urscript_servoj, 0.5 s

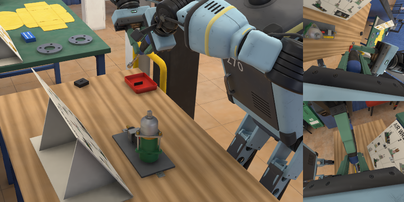R joints 126 45 -82 108 125 -62 -27, 447 -62 369, 0 71 -70, 100 0 0, 26. L joints 135 31 -91 101 128 -54 68, 448 -32 392, 1 -71 -70, 0 -70 71, 29. Torso joints 451. Base. Camera 925 925 849, -39 -76 -51, -89 45 2
servoj([2.1914, 0.7896, -1.4375, 1.8847, 2.1795, -1.0862, -0.4740]) # right
rq_move(194) # right
servoj([2.3627, 0.5341, -1.5916, 1.7647, 2.2369, -0.9412, 1.1804]) # left
rq_move(188) # left
set_torso([0.451])
set_base([0.000, 0.000, 0.0000])

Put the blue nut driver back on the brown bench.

servoj([2.1916, 0.7896, -1.4375, 1.8848, 2.1792, -1.0859, -0.4728]) # right
rq_move(255) # right
servoj([2.3639, 0.5343, -1.5927, 1.7661, 2.2345, -0.9390, 1.1852]) # left
rq_move(128) # left
